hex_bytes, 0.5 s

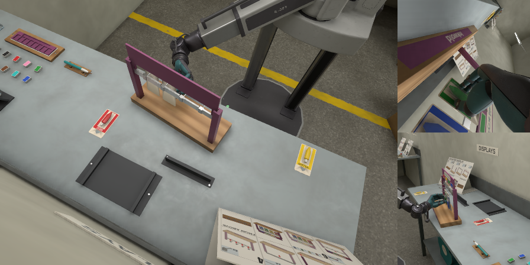R -63 703 526, -55 -11 -82, 83 4 -56, 24, tips 15 27 123, 22 66 123, 4 65 123, -12 64 119, -28 62 107. Base. Camera 820, 4 89 46, 100 -5 0

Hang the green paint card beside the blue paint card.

8008008008008008009538007947FF80187B8037FF87480280487F8027FF899800800800800
